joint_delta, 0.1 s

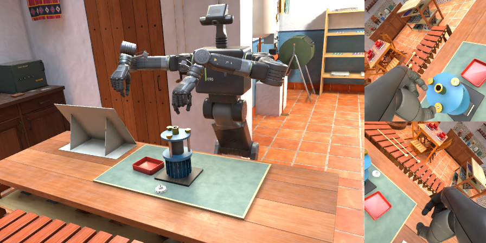R joints 96 63 -74 105 77 -79 34, 499 -295 1190, 1 0 -100, 99 15 1, 8, tips 16 30 123, 16 62 124, 6 44 73, -10 40 65, -21 39 59. L joints 91 26 -75 94 66 -78 43, 533 30 1151, 0 0 -100, -91 40 0, 22, tips 15 -21 124, 16 -72 126, 6 -44 74, -10 -41 66, -22 -39 60. Torso joints 377. Base. Camera 1572 613 1519, -82 -47 -33, -47 88 -7

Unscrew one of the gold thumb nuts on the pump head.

R500500500499500500499513t499491501i499509501m500500501r500500501l500500500 L455529493509487548451499t500500500i500500500m500500501r500501500l500500500 B500500500
